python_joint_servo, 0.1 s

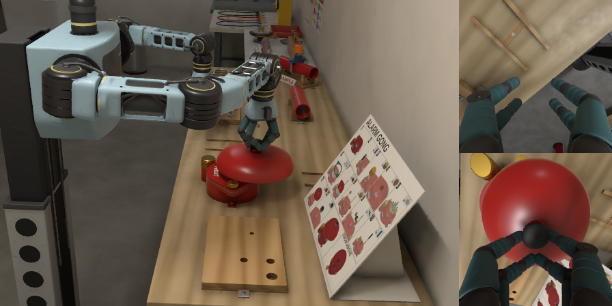R joints 85 2 -84 68 83 -94 45, 495 50 155, 0 0 -100, 94 35 0, 29, tips 18 -23 130, 19 23 131, -19 5 125, -19 -6 125. L joints 113 107 -117 129 -99 90 -112, 315 414 120, 0 0 -100, -70 -71 0, 44, tips 18 30 131, 19 -30 131, -19 -29 131, -19 30 131. Torso joints 773. Base. Camera 415 -1280 733, 0 91 -41, 100 2 4
right.servo_j([1.488, 0.033, -1.467, 1.194, 1.455, -1.636, 0.792])
right.gripper.move(0.029)
right.move_thumb(0.018, -0.023, 0.130)
right.move_index(0.019, 0.023, 0.131)
right.move_middle(-0.019, 0.005, 0.125)
right.move_ring(-0.019, -0.006, 0.125)
left.servo_j([1.969, 1.874, -2.046, 2.247, -1.720, 1.572, -1.947])
left.gripper.move(0.044)
left.move_thumb(0.018, 0.030, 0.131)
left.move_index(0.019, -0.030, 0.131)
left.move_middle(-0.019, -0.029, 0.131)
left.move_ring(-0.019, 0.030, 0.131)
torso.move(0.773)
base.move(0.000, 0.000, 0.000)

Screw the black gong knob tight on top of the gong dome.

right.servo_j([1.481, 0.046, -1.455, 1.219, 1.448, -1.639, 0.977])
right.gripper.move(0.014)
right.move_thumb(0.019, 0.002, 0.120)
right.move_index(0.021, -0.014, 0.112)
right.move_middle(-0.019, -0.011, 0.116)
right.move_ring(-0.019, 0.010, 0.116)
left.servo_j([1.968, 1.875, -2.046, 2.247, -1.720, 1.571, -1.948])
left.move_thumb(0.018, 0.031, 0.131)
left.move_middle(-0.019, -0.030, 0.131)
